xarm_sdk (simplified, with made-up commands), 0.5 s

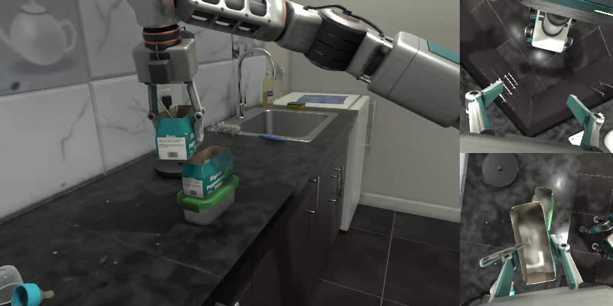R 676 -532 230, -10 -23 -97, -91 41 0, 65. L 396 -65 321, 0 0 -100, 0 100 0, 144. Camera 748 110 405, -25 -91 -33, -96 28 -4
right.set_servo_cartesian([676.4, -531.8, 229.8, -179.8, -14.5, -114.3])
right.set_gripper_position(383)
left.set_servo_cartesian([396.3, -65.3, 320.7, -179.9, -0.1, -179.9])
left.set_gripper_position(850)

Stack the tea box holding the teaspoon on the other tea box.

right.set_servo_cartesian([619.4, -595.6, 215.6, -180.0, -15.1, -133.8])
right.set_gripper_position(372)
left.set_servo_cartesian([396.2, -65.4, 320.8, -179.9, 0.0, -179.9])
